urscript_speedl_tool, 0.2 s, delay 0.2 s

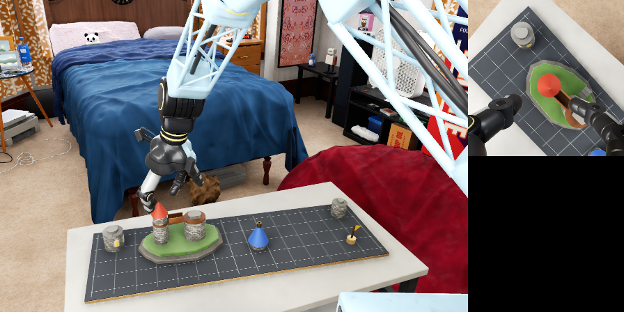R -166 522 806, -22 96 15, 54 -1 84, 62, tips 0 -44 176, 30 114 166, 0 41 177, -30 113 167. Camera 706, 1 45 89, 100 -2 0

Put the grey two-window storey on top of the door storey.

speedl(in_tool([0.052, -0.054, -0.011, -0.18, 0.59, 0.37]), a=5)
rq_move(141)
set_thumb([0.000, 0.000, 0.000])
set_index([0.000, 0.008, -0.005])
set_middle([0.000, 0.000, 0.000])
set_ring([0.000, 0.005, -0.005])
